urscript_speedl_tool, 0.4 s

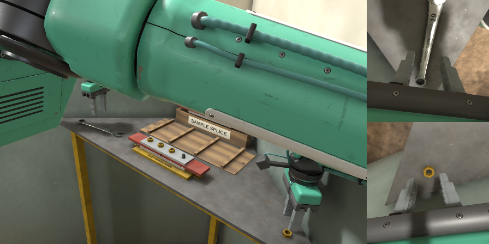R 279 496 500, -1 100 0, 7 0 100, 36. L -308 469 1008, 0 100 0, -46 0 -89, 40. Base. Camera 1403, 2 45 89, 100 -4 0

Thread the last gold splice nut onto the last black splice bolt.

speedl(in_tool([0.003, 0.004, 0.000, 0.00, 0.00, 0.00]), a=5) # right
rq_move(171) # right
speedl(in_tool([0.000, 0.000, 0.000, 0.00, 0.00, 0.00]), a=5) # left
rq_move(161) # left
set_base([0.000, 0.000, 0.000])
